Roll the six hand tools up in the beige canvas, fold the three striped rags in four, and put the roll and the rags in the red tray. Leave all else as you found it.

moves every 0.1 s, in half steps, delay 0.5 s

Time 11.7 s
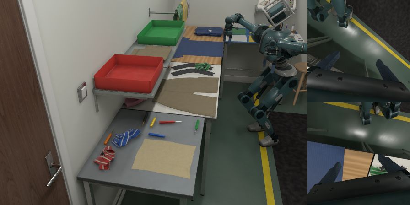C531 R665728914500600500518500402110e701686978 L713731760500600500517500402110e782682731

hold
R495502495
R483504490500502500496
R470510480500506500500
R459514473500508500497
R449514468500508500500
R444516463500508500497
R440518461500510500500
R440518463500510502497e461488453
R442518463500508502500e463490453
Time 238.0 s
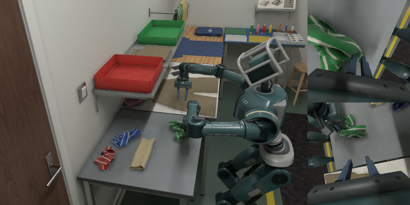C531 R537738661490591459403500523039e609710710 L550772608500600500597500477011e544705534

L494506501
hold
L498506500498500500490
hold
hold
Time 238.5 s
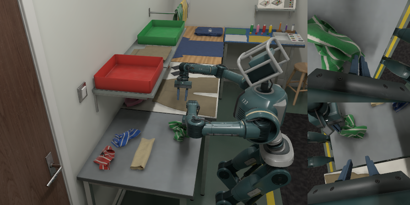C531 R537738661490591459403500523039e609710710 L549772609500600500597500477005e544705534

L500508500
L500506500
hold
hold
L500494500
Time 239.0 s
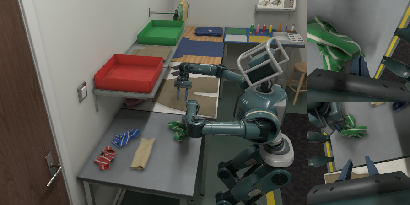C531 R537738661490591459403500523039e609710710 L548771609500600499597500477003e544705535

L500484500
L496470500
L492454497
L487446492502500500500
L483446488504500498500
L476448483506500497500
L468450478508500497500
L466454478510500497500
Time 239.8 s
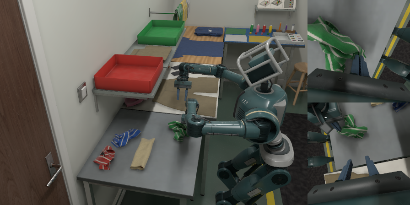C531 R537738661490591459403500523039e609710710 L548768609500600499597499477002e544703534

L466456478510500499500
L467456476510500499500
L467456476510500497500
L468460478508498497500
L472464483506498499500
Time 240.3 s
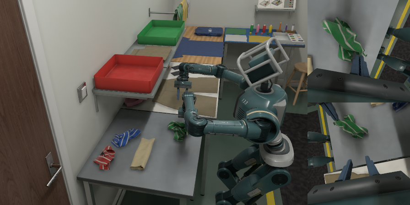C531 R537738661490591459403500523039e609710710 L542753605502600504597499477002e544697527

L479474488506500499500
L485482490
L493492493
hold
hold
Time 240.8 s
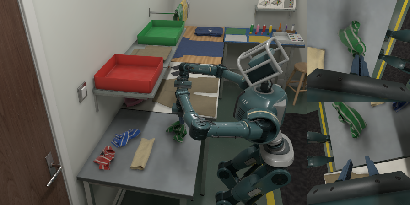C531 R537738661490591459403500523039e609710710 L533741598504599514597500477002e546695517

hold
hold
hold
hold
hold
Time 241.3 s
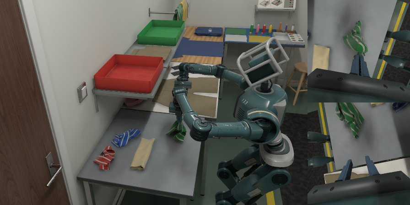C531 R537738661490591459403500523039e609710710 L530737596504598517597500477002e546694515

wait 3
R499502494496500502500 L500490498506498499500
R497506488492500501500 L500482496510494499500
R498508480488500503500 L501472494514490500500
R497510473485500504500 L503466494518488498500
R497512471481500504500 L503458492522486499500
R497512470479500504500 L501454490524484499500
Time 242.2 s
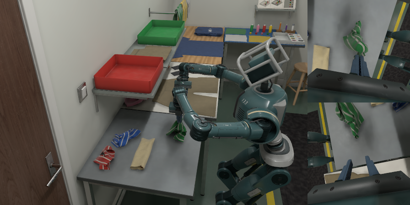C531 R537738661490591459403500523039e609710710 L530737596504599517597500477002e546694515

R498512468479500506500 L501452492526482499500
R498512466479500506500 L501454492527482497500
R496512467479500504500 L501454490527484497500
R496512467479500504500 L501452490524484499500e521496460
R497510470481500506500 L501454490522484499500
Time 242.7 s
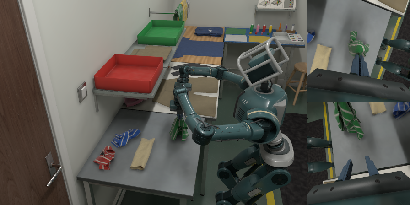C531 R536741655488585448403500523039e610714710 L530729595503595532599501486002e549694507

R499508476483500504500 L501460492520486498500
R498508482488500503500 L501470494516490500500
R498506486490500503500 L500480496512494499500
R499502492 L500490498
L500496500502498500500
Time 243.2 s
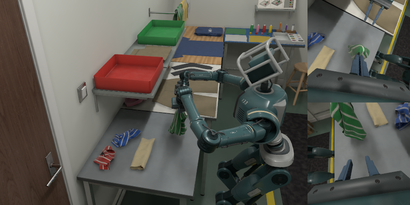C531 R535744646484572433403500523039e612720710 L530716592497584554600501503002e554694495

hold
hold
hold
hold
L498500498
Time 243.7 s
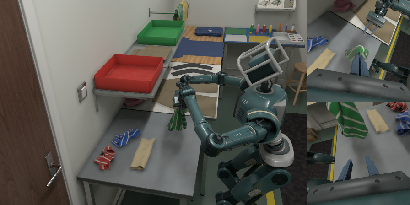C531 R535746641482564425403500523039e613724710 L531708591493576564599499511002e557695489

hold
hold
hold
hold
hold
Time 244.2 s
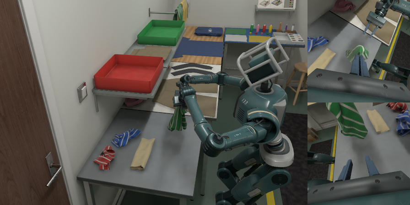C531 R535746641482564425403500523039e613724710 L531708591493576564599500512002e557695489

hold
hold
hold
hold
hold
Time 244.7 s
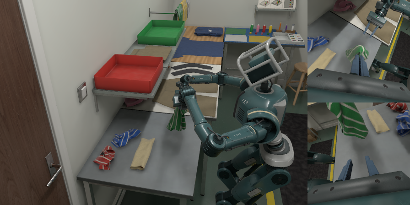C531 R535746641482564425403500523039e613724710 L531708590493576564599500512002e557695489

hold
hold
hold
hold
hold
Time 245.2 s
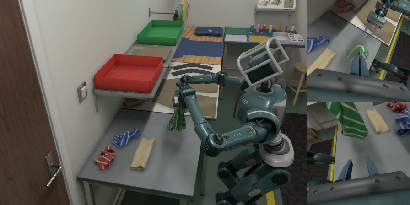C531 R535746641482564425403500523039e613724710 L531708590493576564599500512002e557695489

hold
hold
hold
hold
hold
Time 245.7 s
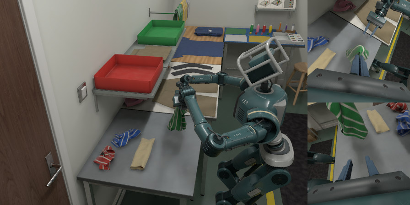C531 R535746641482564425403500523039e613724710 L531708590493576564599500512002e557695489

hold
hold
hold
hold
R502500496498500500500 L498500500496502502500
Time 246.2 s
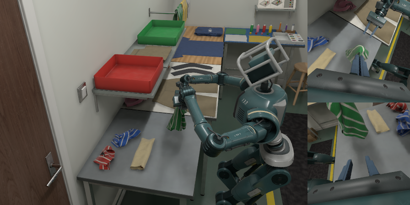C531 R535746641482564425403500523039e613724710 L531708590493576564599500512002e557695489

R505500495496502500500 L498500500492506503500
R505500493496504502500 L498500498485510506500
R507500491496504504503 L498500498481512508500
R509500489494506503500 L496500498479514508500
R510498487492506503500 L496500498477516509500
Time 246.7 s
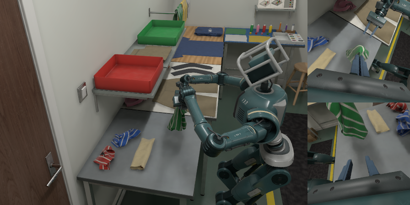C531 R535746641482564425403500523039e613724710 L531708590493576564599500512002e557695489

R510498487492506503500 L496498496475518511500
R509500489492506503500 L496498496475518511500
R509500489492506503500 L496498496475516509500
R510498487492506503500 L495500495475516509500
R510498487492506503500 L494498497477516511500
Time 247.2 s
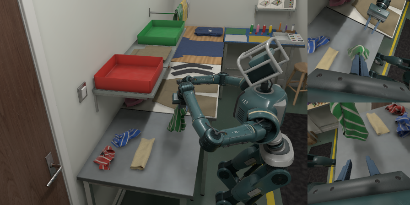C531 R536746639478560423404499527042e616725711 L530708590494584553600506502002e555691495

R510500487492506503503 L494498497477516511500
R510498487492506503500 L496498496475518509500
R509500489492506503500 L495498495475518509500
R510500487492506503500 L495496495477518511500
R510498485492506503500 L495496495477516511500e503472529
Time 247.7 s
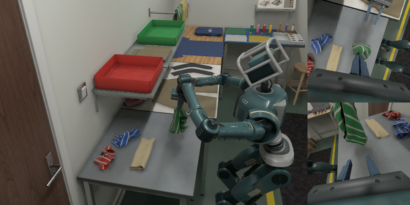C531 R539745635472553420405498532042e621727712 L529708589492594533598514483002e552685504

R510498487494506503500 L494496497475516509500e507466527
R509500489492504503500 L494496497475516509500e511460527
R509500489492504503500 L494496497477518509500e513458524
R510498487492506503503 L493494495477518511500e515460524
R510498487492506503500 L493494495477516511500e517462526
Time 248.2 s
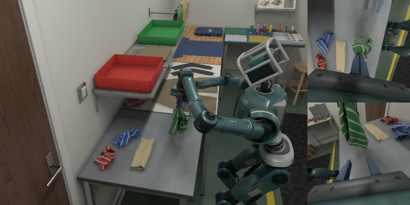C531 R542745632466546418407498538045e625729713 L527707588486598512591517463002e551679512

R509500489492506501500 L494494497475516509500e519462526
R509498489494506503500 L494494497475518509500e519462528
R509498489494506503500 L492494497475518511500e519464526
R510500487492506503500 L492494497477516511500e515472526
R510500487492506503500 L492494497477516509500e515476524
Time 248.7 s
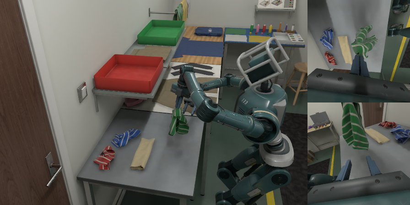C531 R544745628460539417410498543046e629730714 L525706587477597492582515446002e554669519

R509500489492506503500 L494494497477516509500e516480522
R507498491494506503500 L494494497479514508500e516480520
R507498493496504502500 L496496500485510506500e516480516
R505500495 L496496500491508505500
R502500498498500500500 L498498500496504502500
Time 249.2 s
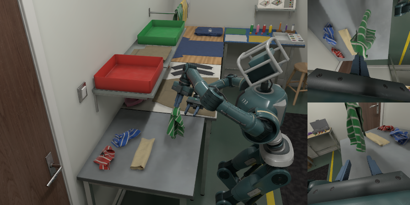C531 R547745625454532417412499548048e632731715 L523705586465590474572508431002e559659526

hold
hold
hold
hold
hold
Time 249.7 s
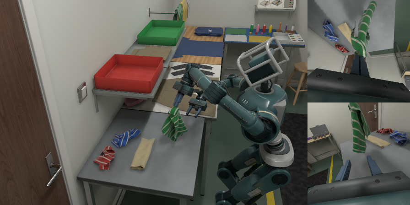C531 R549744622450527417414500552048e634731715 L522703585455582465563501422002e563654531

hold
hold
hold
hold
hold
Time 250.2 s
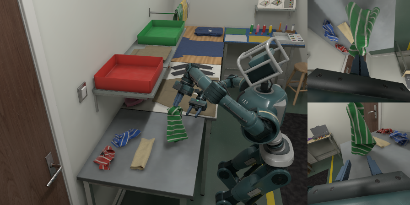C531 R549744622450526417414500552048e635731715 L522703585455582464562500422002e563654531

hold
hold
hold
hold
hold
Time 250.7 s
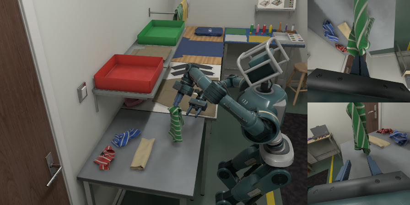C531 R549744622450526417414500552048e635731715 L522703585455582464563500422002e563654531

hold
hold
hold
hold
hold
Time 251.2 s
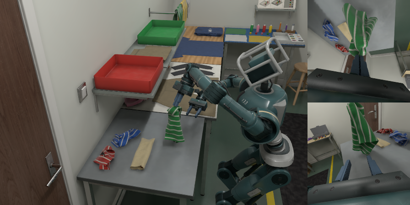C531 R549744622450526417414500552048e635731715 L522703585455582464563500422002e563654531

hold
hold
hold
hold
hold
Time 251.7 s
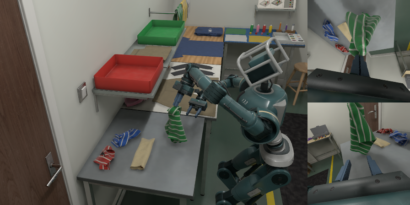C531 R549744622450526417414500552048e635731715 L522703585455582464563500422002e563654531

hold
hold
hold
hold
hold
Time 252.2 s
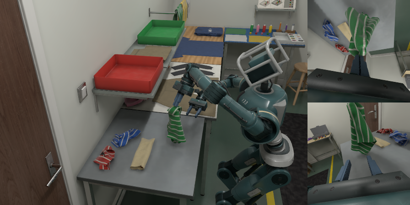C531 R549744622450526417414500552048e635731715 L522703585455582464563500422002e563654531

hold
hold
hold
hold
hold
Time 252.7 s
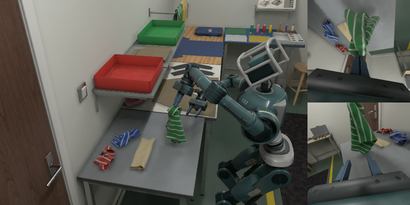C531 R549744622450526417414500552048e635731715 L522703585455582464563500422002e563654531

hold
hold
hold
hold
hold
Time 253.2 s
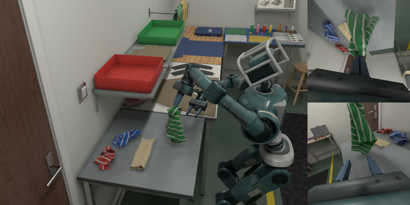C531 R549744622450526417414500552048e635731715 L522703585455582464563500422002e563654531

hold
hold
hold
hold
hold
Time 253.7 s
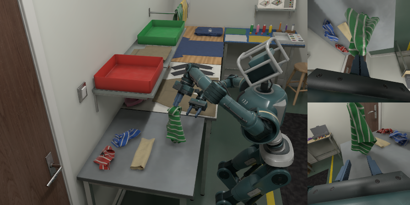C531 R549744622450526417414500552048e635731715 L522703585455582464563500422002e563654531

hold
hold
hold
hold
hold
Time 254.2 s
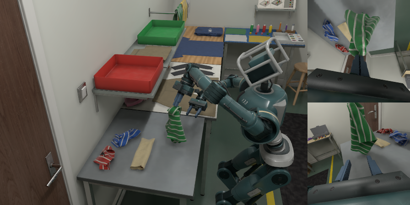C531 R549744622450526417414500552048e635731715 L522703585455582464563500422002e563654531

hold
hold
hold
hold
hold
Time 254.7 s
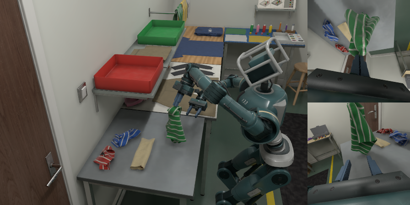C531 R549744622450526417414500552048e635731715 L522703585455582464563500422002e563654531

hold
hold
hold
hold
hold
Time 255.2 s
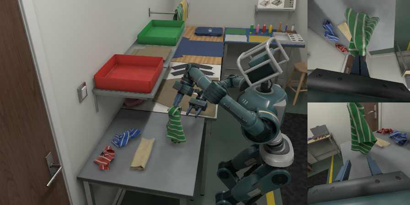C531 R549744622450526417414500552048e635731715 L522703585455582464563500422002e563654531

hold
hold
hold
L500500500500496500500
L502498498500492498500
L502498498502486498500e505494509
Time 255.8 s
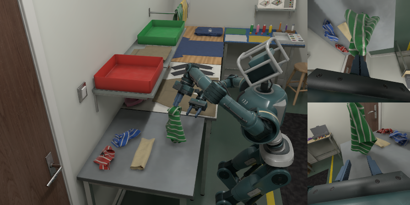C531 R549744622450526417414500552048e635731715 L522703585455582464563500422002e563654531

L502496498504480498500e513486514
L502494498506478497500e516484516
L502496498506476497500
L504496496504474496500
L504496496504474496500
L502494498506474497500
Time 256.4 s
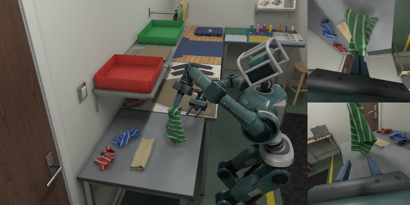C531 R549744622450526417414500552048e635731715 L522703585458583462567500426002e563654533

L502494498506474497500
L504496498504474496500
L504496498504474496500
L502494496506474497500e507492511
L502494496506474497500e513486512
